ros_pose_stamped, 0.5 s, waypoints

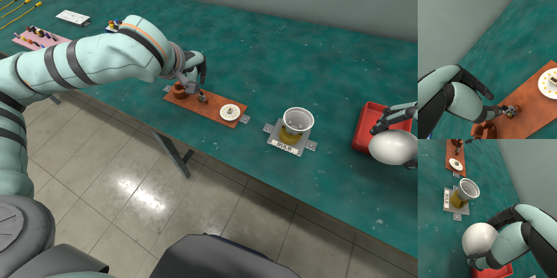R 432 -171 118, 0 0 -100, 77 63 0, 50, tips 14 10 105, 17 74 107, 3 71 105. L 520 205 72, 9 -1 -100, -99 11 -9, 6, tips 13 -26 105, 13 -52 105, 5 -36 62. Base. Camera 216 29 410, 43 25 -87, 34 -93 -11
right_pose: {position: {x: 0.4318, y: -0.1713, z: 0.1182}, orientation: {x: 0.428, y: 0.904, z: 0.000, w: 0.002}}
right_gripper: {position: 0.0499}
right_thumb: {thumb_x: 0.0141, thumb_y: 0.0100, thumb_z: 0.1050}
right_index: {index_x: 0.0169, index_y: 0.0737, index_z: 0.1073}
right_middle: {middle_x: 0.0033, middle_y: 0.0714, middle_z: 0.1051}
left_pose: {position: {x: 0.5199, y: 0.2046, z: 0.0720}, orientation: {x: -0.665, y: 0.745, z: -0.031, w: 0.030}}
left_gripper: {position: 0.0055}
left_thumb: {thumb_x: 0.0129, thumb_y: -0.0261, thumb_z: 0.1048}
left_index: {index_x: 0.0133, index_y: -0.0521, index_z: 0.1048}
left_middle: {middle_x: 0.0052, middle_y: -0.0364, middle_z: 0.0623}
base: {forward: 0.0000, left: 0.0000, turn_left: 0.000}

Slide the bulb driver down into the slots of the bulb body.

right_pose: {position: {x: 0.4318, y: -0.1712, z: 0.1183}, orientation: {x: 0.428, y: 0.904, z: 0.000, w: 0.002}}
right_gripper: {position: 0.0349}
right_thumb: {thumb_x: 0.0120, thumb_y: 0.0240, thumb_z: 0.1029}
right_index: {index_x: 0.0166, index_y: 0.0715, index_z: 0.1074}
right_middle: {middle_x: 0.0036, middle_y: 0.0591, middle_z: 0.1025}
left_pose: {position: {x: 0.5193, y: 0.2033, z: 0.0614}, orientation: {x: -0.670, y: 0.741, z: -0.031, w: 0.030}}
left_gripper: {position: 0.0056}
left_thumb: {thumb_x: 0.0130, thumb_y: -0.0280, thumb_z: 0.1048}
left_index: {index_x: 0.0132, index_y: -0.0524, index_z: 0.1048}
left_middle: {middle_x: 0.0052, middle_y: -0.0364, middle_z: 0.0622}
base: {forward: 0.0001, left: 0.0000, turn_left: 0.000}
